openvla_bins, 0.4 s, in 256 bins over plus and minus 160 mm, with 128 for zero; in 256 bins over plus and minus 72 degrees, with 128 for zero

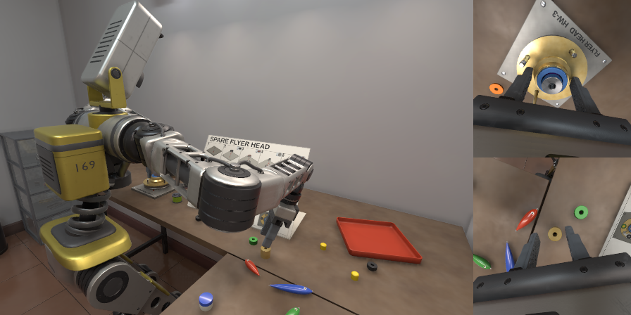R 80 216 651, -35 90 27, 1 -28 96, 43. L -362 83 1089, -1 96 28, -98 -6 17, 63. Base. Camera 453, 1 -96 -28

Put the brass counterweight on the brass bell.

127 151 137 128 128 128 101 127 108 124 128 128 128 158 128 128 128
